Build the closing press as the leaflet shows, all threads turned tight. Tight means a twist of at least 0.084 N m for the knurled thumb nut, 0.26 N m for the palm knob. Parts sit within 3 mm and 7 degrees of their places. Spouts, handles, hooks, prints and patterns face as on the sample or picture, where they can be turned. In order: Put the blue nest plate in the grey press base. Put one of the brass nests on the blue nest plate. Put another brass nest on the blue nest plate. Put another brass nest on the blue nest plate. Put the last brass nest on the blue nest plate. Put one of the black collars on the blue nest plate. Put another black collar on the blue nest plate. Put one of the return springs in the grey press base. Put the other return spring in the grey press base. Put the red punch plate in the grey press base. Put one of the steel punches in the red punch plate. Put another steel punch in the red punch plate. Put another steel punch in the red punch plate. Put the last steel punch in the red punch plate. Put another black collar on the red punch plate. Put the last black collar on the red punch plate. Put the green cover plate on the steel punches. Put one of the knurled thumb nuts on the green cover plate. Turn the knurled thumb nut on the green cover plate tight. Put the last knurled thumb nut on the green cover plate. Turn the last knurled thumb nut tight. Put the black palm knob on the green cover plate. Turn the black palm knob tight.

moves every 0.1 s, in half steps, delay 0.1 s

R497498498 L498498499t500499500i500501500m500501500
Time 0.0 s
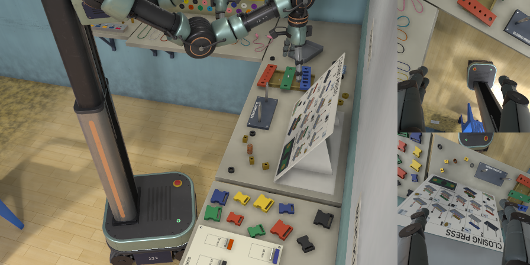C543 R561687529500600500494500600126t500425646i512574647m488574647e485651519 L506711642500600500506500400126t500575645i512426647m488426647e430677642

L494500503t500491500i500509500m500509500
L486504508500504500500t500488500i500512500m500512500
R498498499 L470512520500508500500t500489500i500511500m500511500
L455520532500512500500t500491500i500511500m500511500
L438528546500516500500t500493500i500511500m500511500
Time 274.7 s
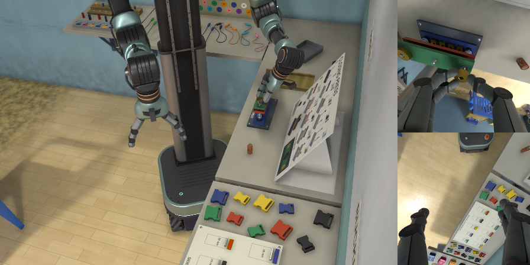C543 R454694458500600500598500519126t500425646i512574647m488574647e434658532 L539741554463590523481517403014t500514645i512482646m488484646e548685619

L498508503
L498508503
L498508503
L499508502
hold
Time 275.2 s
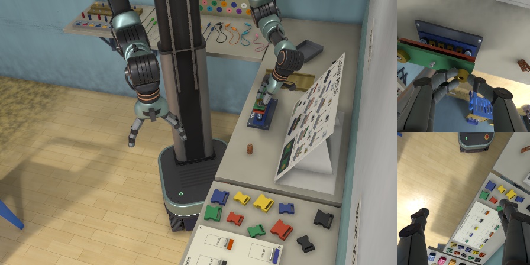C543 R454694458500600500598500519126t500425646i512574647m488574647e434658532 L539743554463590523481517403014t500514645i512482646m488484646e547685620

hold
Lt500487495i500514495m500512495
Lt500496499i500505499m500504499
Lt500501500i500499500m500499500
Lt500502500i500498500m500498500
Lt500503500i500497500m500496500
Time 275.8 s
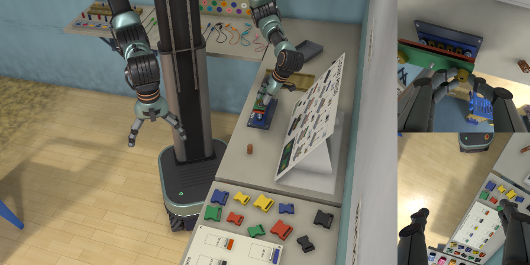C543 R453694458500600500598500519126t500425646i512574647m488574647e434658532 L540743554463590523481517403016t500515645i512481647m488484646e547685619

Lt500504500i500496500m500495500
Lt500512500i500491500m500488501
Lt500510500i500491500
Li500496499m500494500
Li500500499m500499500
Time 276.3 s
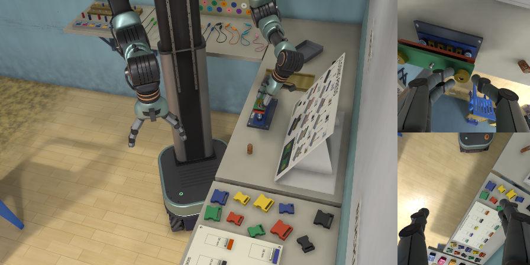C543 R454694458500600500598500519126t500425646i512574647m488574647e434658532 L540744554463590523481517403034t500525645i512473647m488474647e547685619

Li500502500
L499496502
L499496502498500499500
L496498503494498490500
L494500506488496480500
L493500508485496473500
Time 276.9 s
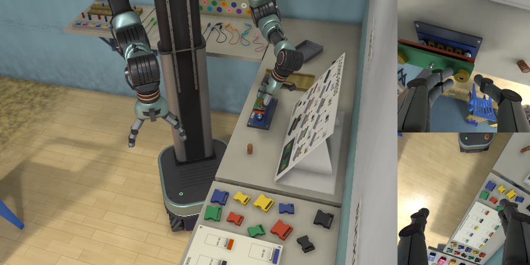C543 R454694458500600500598500519126t500425646i512574647m488574647e434658532 L540743554466591521482516403037t500528645i512473647m488473646e546685621

L494500506483496472500
L494500506482494471500
L494500506482494470500
L494500506486494472500
L495500504488496477500
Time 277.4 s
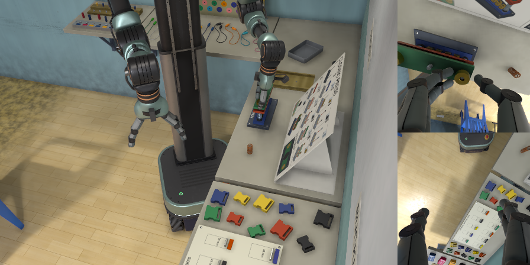C543 R453694458500600500598500519126t500425646i512574647m488574647e434658532 L539744555489599506489505401037t500528645i512473647m488473646e533685631

L498498503492498486500
L498498503497500494500
hold
hold
L501500503t500496500i500504500m500504500
